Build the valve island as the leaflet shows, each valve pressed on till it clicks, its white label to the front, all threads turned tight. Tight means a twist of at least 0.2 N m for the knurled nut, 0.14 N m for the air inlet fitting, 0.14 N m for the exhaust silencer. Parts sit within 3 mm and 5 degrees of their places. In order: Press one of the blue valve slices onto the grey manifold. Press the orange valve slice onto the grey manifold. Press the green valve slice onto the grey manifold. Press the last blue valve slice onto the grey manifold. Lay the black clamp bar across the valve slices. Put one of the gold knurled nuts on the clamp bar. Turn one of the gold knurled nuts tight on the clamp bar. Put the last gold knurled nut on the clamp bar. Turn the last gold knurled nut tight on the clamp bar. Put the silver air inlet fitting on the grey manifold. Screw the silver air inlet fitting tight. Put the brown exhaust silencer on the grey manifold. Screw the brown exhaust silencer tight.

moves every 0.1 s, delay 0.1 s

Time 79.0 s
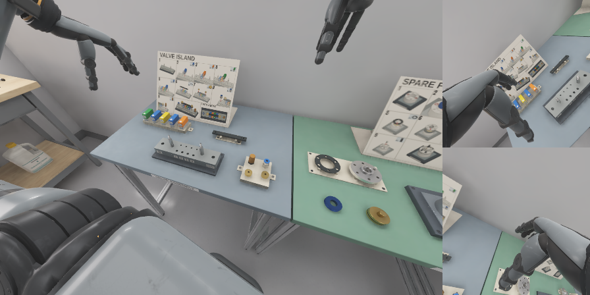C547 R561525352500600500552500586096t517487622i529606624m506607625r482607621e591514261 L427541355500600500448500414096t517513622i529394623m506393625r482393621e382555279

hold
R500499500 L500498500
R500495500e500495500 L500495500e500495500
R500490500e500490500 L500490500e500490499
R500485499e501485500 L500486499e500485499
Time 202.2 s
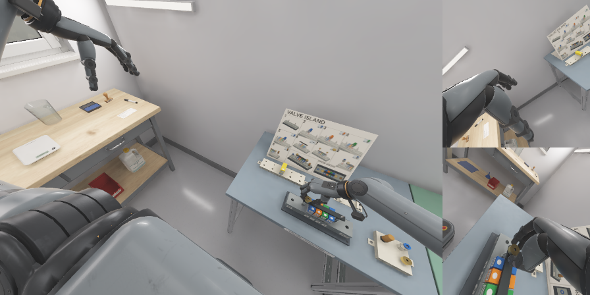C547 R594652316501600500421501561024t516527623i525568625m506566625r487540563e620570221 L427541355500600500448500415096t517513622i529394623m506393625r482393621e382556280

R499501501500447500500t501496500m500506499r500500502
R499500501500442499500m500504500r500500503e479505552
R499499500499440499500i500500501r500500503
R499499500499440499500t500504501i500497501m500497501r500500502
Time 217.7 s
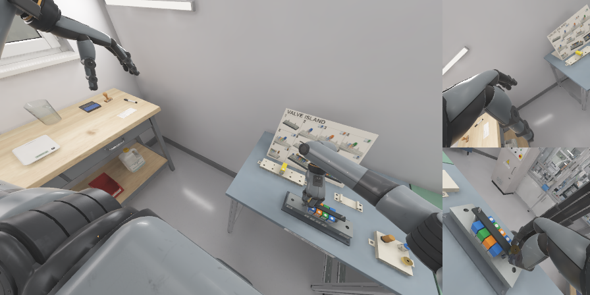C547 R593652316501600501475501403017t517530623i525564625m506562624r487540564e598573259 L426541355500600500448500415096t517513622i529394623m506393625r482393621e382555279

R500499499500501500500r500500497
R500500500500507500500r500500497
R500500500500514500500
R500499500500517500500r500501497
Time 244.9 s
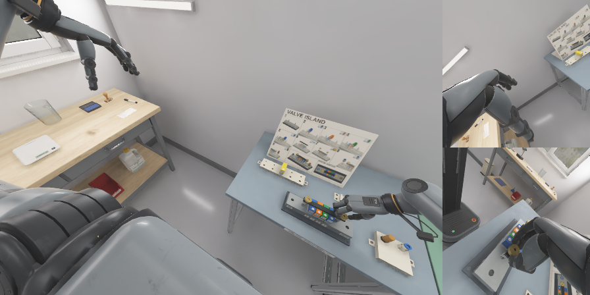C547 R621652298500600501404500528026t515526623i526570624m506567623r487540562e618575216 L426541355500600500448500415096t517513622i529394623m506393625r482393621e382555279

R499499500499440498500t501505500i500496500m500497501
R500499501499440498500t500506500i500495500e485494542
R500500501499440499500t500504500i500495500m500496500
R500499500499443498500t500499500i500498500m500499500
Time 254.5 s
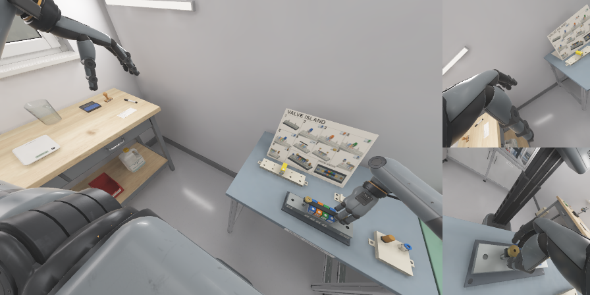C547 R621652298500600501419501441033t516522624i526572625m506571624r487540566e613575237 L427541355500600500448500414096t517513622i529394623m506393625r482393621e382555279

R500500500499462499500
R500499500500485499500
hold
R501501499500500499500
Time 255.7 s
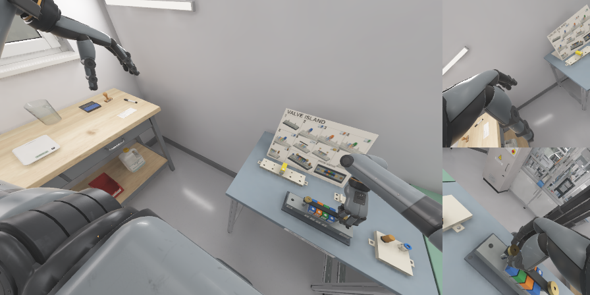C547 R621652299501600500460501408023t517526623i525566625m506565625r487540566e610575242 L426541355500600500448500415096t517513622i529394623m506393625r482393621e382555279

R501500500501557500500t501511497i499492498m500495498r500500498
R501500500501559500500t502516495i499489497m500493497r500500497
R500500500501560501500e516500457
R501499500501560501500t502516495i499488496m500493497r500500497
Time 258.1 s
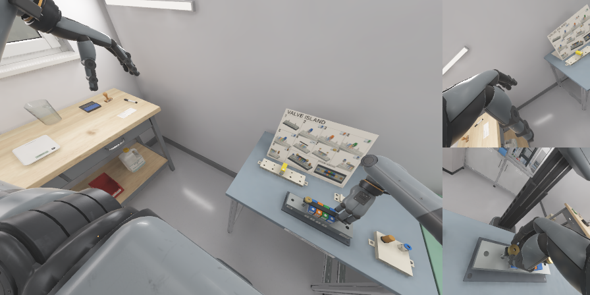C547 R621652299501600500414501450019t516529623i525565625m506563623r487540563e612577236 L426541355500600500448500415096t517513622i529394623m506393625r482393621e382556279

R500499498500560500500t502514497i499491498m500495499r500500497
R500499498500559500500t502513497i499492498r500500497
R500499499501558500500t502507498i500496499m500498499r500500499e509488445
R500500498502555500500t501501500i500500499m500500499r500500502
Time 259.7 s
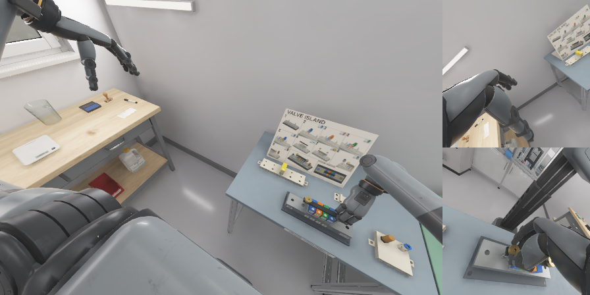C547 R621652298500600501431501427021t517529623i525566624m506565624r487541566e611576239 L426541355500600500448500415096t517513622i529394623m506393625r482393621e382556279

R499500500499525499500t503532486i499484494m500486493r500500497e502501495
R500500500500552499500t502528488i499487495m500488494r500500497
R500500499500559500500t502525491i499487496m500490496r500500497e514500471
R499499499501560500500t502522493i499488497m500491497r500500497
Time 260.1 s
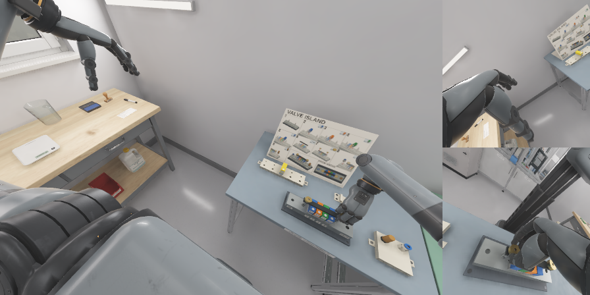C547 R621652298501600500421501439017t517531623i525565624m506563623r487540564e612576238 L426541355500600500448500415096t517513622i529394623m506393625r482393621e382555279

R499499499501559500500t503520494i499490498m500492498r500500497
R499500500501559500500t503517495i499492498m500493498r500500497
R500500500501559500500t503512497i500494499m500495499e510493443
R500500500501557500500t501505499i500498499m500498499r500500501
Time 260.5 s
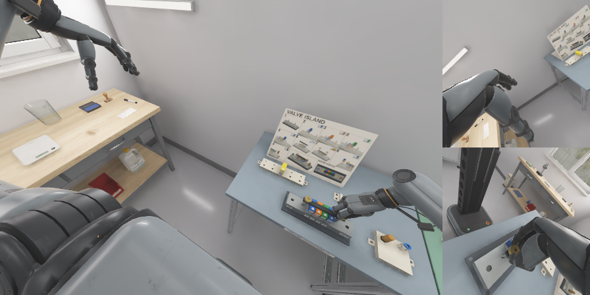C547 R621652299501600500403501522018t516530623i525564624m506563624r487540560e618576219 L426541355500600500448500415096t517513622i529394623m506393625r482393621e382555279

R500500500501554500500t499500500i500500499m500500499e505482455
R500500500501529501500t499500500i500501500m500501500
R500500500501488501500t499499499i500502500m500502500
R501501501500458500500t500499499i500502500m500502500
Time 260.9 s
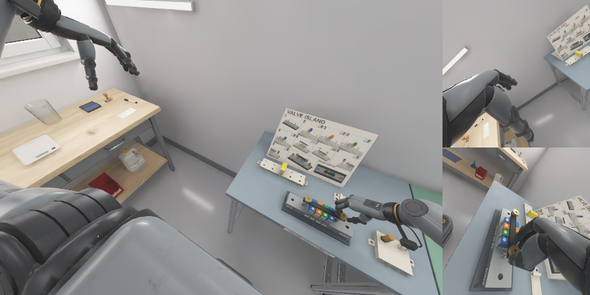C547 R621652299501600500439501579021t515528624i525566624m506565624r487540560e620570202 L427541355500600500448500415096t517513622i529394623m506393625r482393621e382555280

R500501501500445500500t500495500i500504500m500504500
R500500501499441500500t501494500m500506500r500500503e492508557
R499500501499439500500i500503500m500504500r500500505
R499499501499439499500t501498500
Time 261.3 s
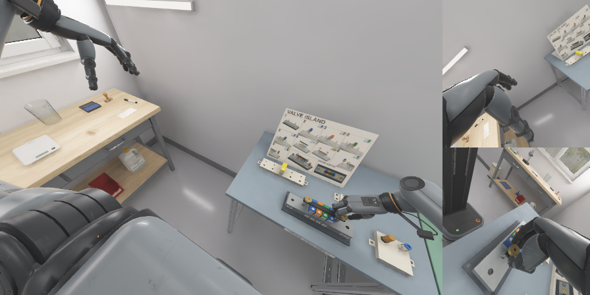C547 R621652298500600501402500520029t516524623i526570625m506569624r487540561e618575218 L426541355500600500448500415096t517513622i529394623m506393625r482393621e382555279

R499500499499440499500r500500503
R500499499499440498500e486497538
R500499500498440498500
R501499500498447499500
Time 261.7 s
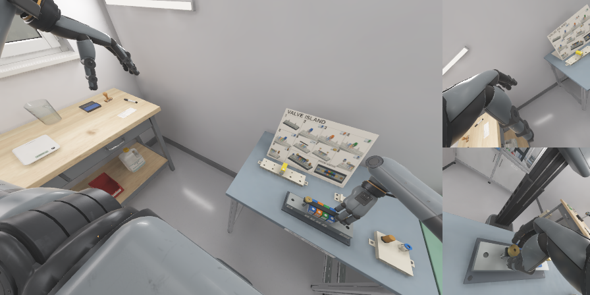C547 R621652298500600502422501437033t516522623i526571624m506571624r487540566e612576238 L427541355500600500448500415096t517513622i529394623m506393625r482393621e382555279

R500500500499469499500
R500499500499489499500
hold
hold
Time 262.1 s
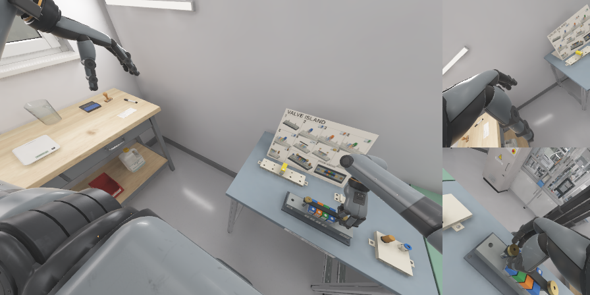C547 R621652299500600500462501408033t517522623i526571624m506571624r487540566e610575242 L426541355500600500448500414096t517513622i529394623m506393625r482393621e382555279

hold
hold
R500500500501500500500t500504500i500496500m500496500
hold
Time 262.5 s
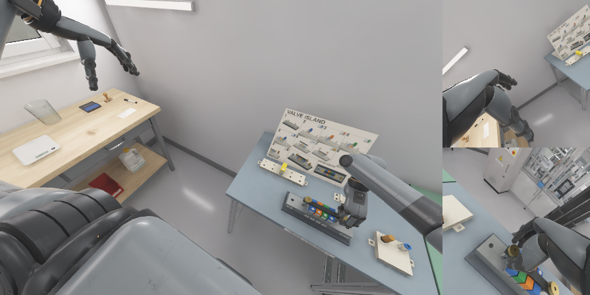C547 R621652299501600500462500407033t517522623i526571624m506571624r487540566e610575242 L426541355500600500448500415096t517513622i529394623m506393625r482393621e382555279

R501500499500504500500t500504500i500496500m500496500
R501500499500525500500t500503500i500496500m500496500e502499497
R500501500501547500500t500503500
R501500500501557500500t500499500i500501500m500501500
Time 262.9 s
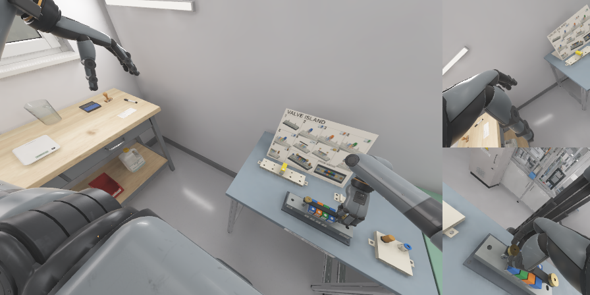C547 R621652299501600501441501419023t517527623i525566625m506565624r487540566e611575242 L427541355500600500448500415096t517513622i529394623m506393625r482393621e382555279

R501500499501559501500t501506499i500497499m500499499r500500499e514502468
R501500499501560501500t502513497i499493498m500495498r500500497
R501499499501560501500t502518495i499491497m500492497
R500499499501559501500t502516495m500494498r500500497e513495444
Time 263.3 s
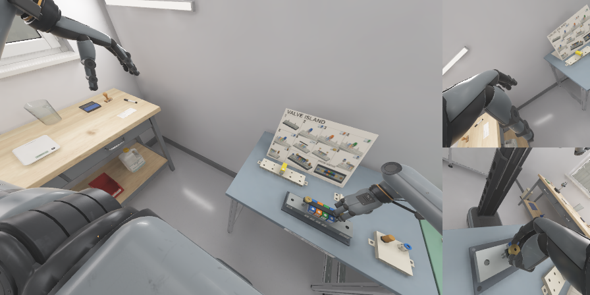C547 R621652299502600500400502494019t516530623i525566624m506564623r487540564e615576229 L426541355500600500448500415096t517513622i529394623m506393625r482393621e382555279

R500499499501559501500t502512496i499492498
R499499499501556501500t501504500i500497500m500499500r500500501
R499499499502551500500t500499500i500501500m500501500e505480457
R499499500502523500500t500498500i500501500m500502500
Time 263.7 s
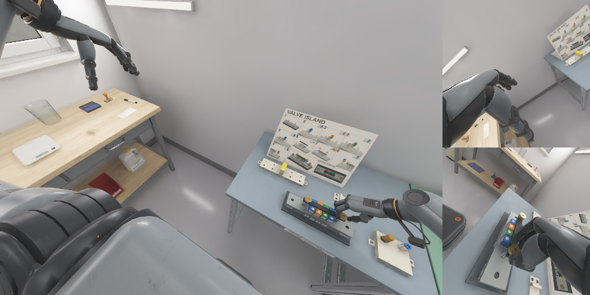C547 R622652298501600499429501570019t516529623i525566625m506564624r487540563e619573207 L426541355500600500448500415096t517513622i529394623m506393625r482393621e382555279

R500499500501482501500t501498500i500502500m500502500
R500501501500454500500t501498500i500502500m500502500
R500501502500443500500t500497500i500503500m500503500
R499500501499440500500
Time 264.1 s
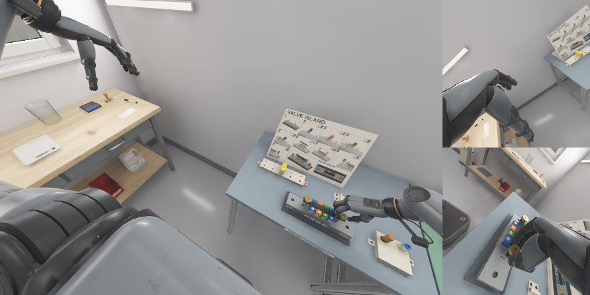C547 R622652298501600501412501547024t516527623i525569624m506567624r487540564e619573208 L426541355500600500448500415096t517513622i529394623m506393625r482393621e382555279

R498499500499439500500t500497500m500503500r500500501
R498499500499439499500t501504501i500496500m500497501r500500503e485499554
R499499500499440499500t501504501m500497501
R500499501499440499500t500504500i500495500m500496500
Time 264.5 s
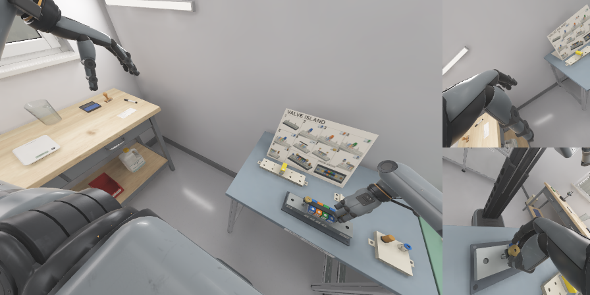C547 R621652298500600501408501461026t517526624i525568625m506568624r487540566e615576231 L426541355500600500448500414096t517513622i529394623m506393625r482393621e382556279

R500500501499439499500t500502499i500500499m500500499
R500500500499461498500t500508498i500498499m500498499r500500498
R500500499499508499500t501513496i500494498m500495498r500500497e501499500
R500500499500544500500t502517495i499490498m500493498r500500497
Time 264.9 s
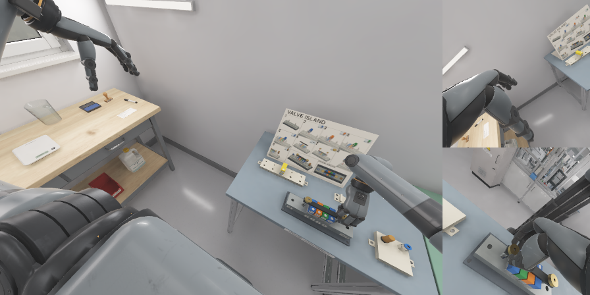C547 R621652298501600501448501414021t517529623i525567624m506565624r487540566e610576241 L427541355500600500448500414096t517513622i529394623m506393625r482393621e382555279

R501500499500557500500r500500497
R501500498500560500500t503517495i499490498m500496499r500500497e515501462
R500499497500560501500m500495498r500500497
R500499498501560501500t504517495r500500497e516496447
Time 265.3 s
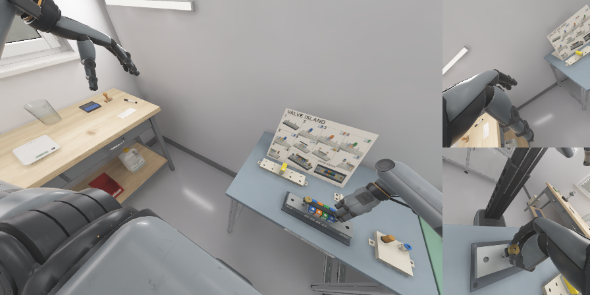C547 R621652299501600500402501481017t515531623i525566624m506562623r487540562e614576232 L426541355500600500448500415096t517513622i529394623m506393625r482393621e382555279

R500500498501560500500t505516496m500496499r500500497
R500499498501558500500t503509498i500495499m500498500r500500499
R499499498501554501500t500501500i500499500m500499500r500500502
R499500498501544501500t499499500i500501500m500501500e504482464
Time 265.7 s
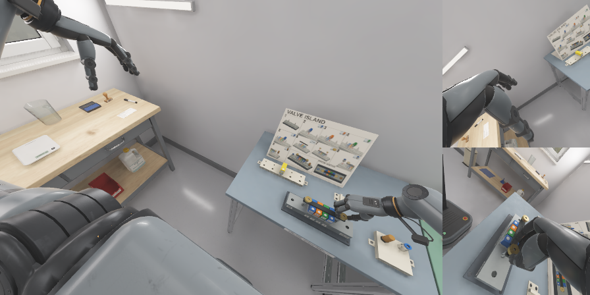C547 R622652299501600499421501562018t515530623i525566625m506562624r487540559e619574209 L426541355500600500448500415096t517513622i529394623m506393625r482393621e382555279

R499500499501507500500t500498500
R499500500501468500500t500498499i500502499m500502499
R499501501500448500500t500497499i500502499m500502499
R500501501500442500500t501495500i500504500m500506500r500500502
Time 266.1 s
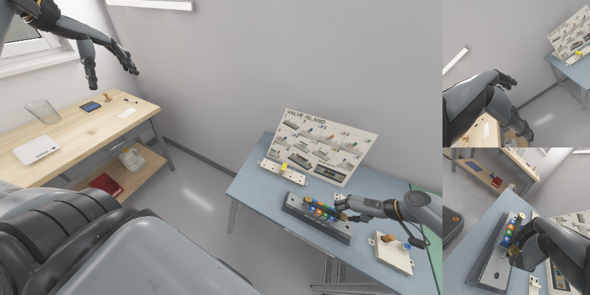C547 R622652298501600501418500557022t515528623i525568624m506565623r487540561e620572206 L427541355500600500448500415096t517513622i529394623m506393625r482393621e382555280

R499500500499440500500t502495501i500503501m500507501r500500503
R499499500499440499500t502500501i500500501m500501502r500500505e487501558
R499499500499440499500t501505501i500495500m500497501
R500499501499440498500i499494499
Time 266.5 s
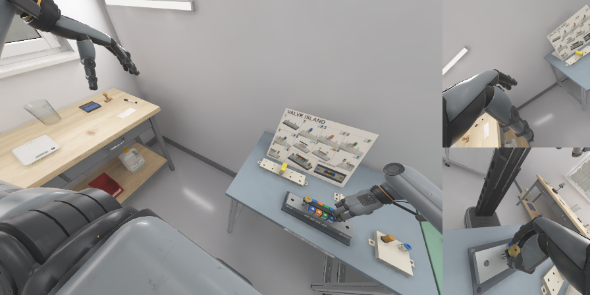C547 R621652298500600502404500473030t516524624i526570625m506570625r487540565e616576228 L426541355500600500448500414096t517513622i529394623m506393625r482393621e382555279

R500500501499441498500t500502500i500498500m500499500
R500500500499444498500t501506498i500498499m500498499r500500499e492495521
R500500500499479498500t501513496i500495499m500495498r500500497
R500500499499526499500t502518494i499491497m500492497
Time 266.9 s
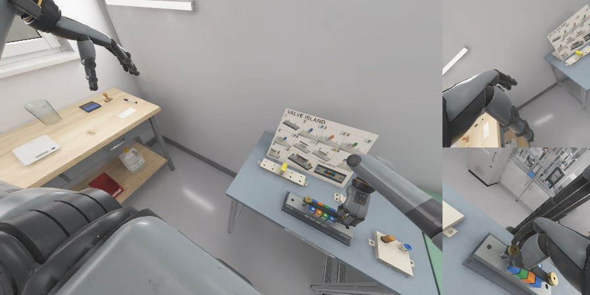C547 R621653298500600501452501412022t517528623i525567624m506566624r487540566e611575241 L427541355500600500448500415096t517513622i529394623m506393625r482393621e382556279

R501500499500553500500r500500497
R501499499500559500500t502517495i499490498m500495499r500500497
R500499498500560500500i499490498r500500497e517500458
R499499498501560500500r500500497
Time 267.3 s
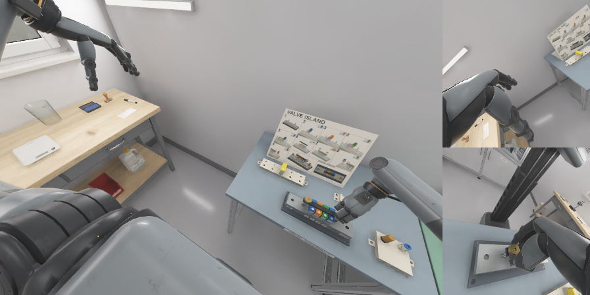C547 R621653299501600500405501467018t516530623i525566624m506563623r487541562e613577235 L426541355500600500448500415096t517513622i529394623m506393625r482393621e382555279

R500499499501560500500t503516495r500500497
R500499499501560501500t503513497i499493498m500497499e511491443
R500499499501558501500t501506498i500497499m500499499r500500501
R500499499501554500500t500499500i500501500m500501500e506478455
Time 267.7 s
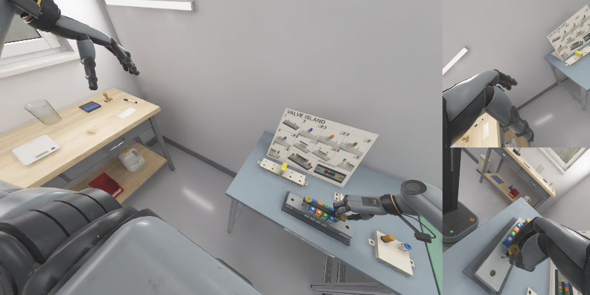C547 R622652298501600500414501552018t515530623i525566625m506563624r487541559e619575213 L426541355500600500448500415096t517513622i529394623m506393625r482393621e382555279

Rm500501500e505479479
R499499500501489500500t501498500i500501500m500501500
R500500501500459500500t500498500i500502500m500502500
R500501501500446500500t500495500i500504500m500504500r500500501
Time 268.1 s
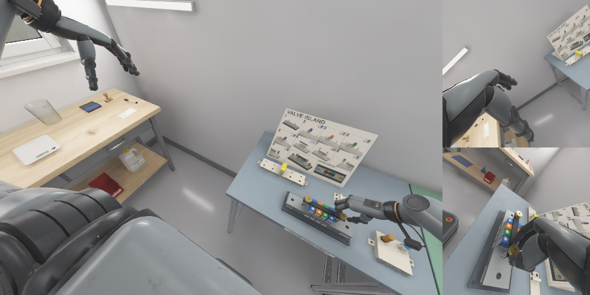C547 R622652298501600500425501566022t516528623i525568625m506565624r487541560e621569205 L427541355500600500448500415096t517513622i529394623m506393625r482393621e382555280

R500501501500441500500t501495500i500503500m500506500r500500503
R499500500499440500500r500500504e488505558
R498499500499440499500m500502501r500500504
R499498501499440498500m500501501r500500503
